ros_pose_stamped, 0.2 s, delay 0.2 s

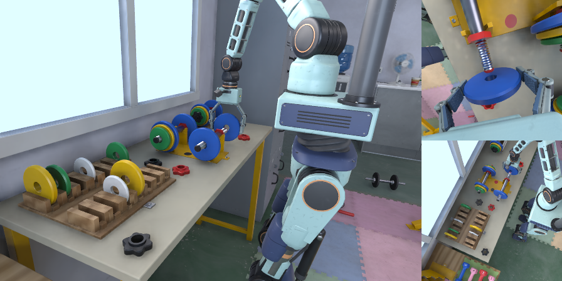R 350 -247 63, 0 0 -100, 100 -4 0, 123. Base. Camera 25 828 377, 33 -89 -31, -93 -36 5
pose: {position: {x: 0.3497, y: -0.2468, z: 0.0629}, orientation: {x: 0.720, y: 0.694, z: -0.002, w: 0.000}}
gripper: {position: 0.1230}
base: {forward: 0.0000, left: 0.0000, turn_left: 0.000}

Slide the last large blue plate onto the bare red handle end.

pose: {position: {x: 0.3497, y: -0.2437, z: 0.0581}, orientation: {x: 0.720, y: 0.694, z: -0.002, w: 0.002}}
gripper: {position: 0.1110}
base: {forward: -0.0001, left: 0.0000, turn_left: 0.000}
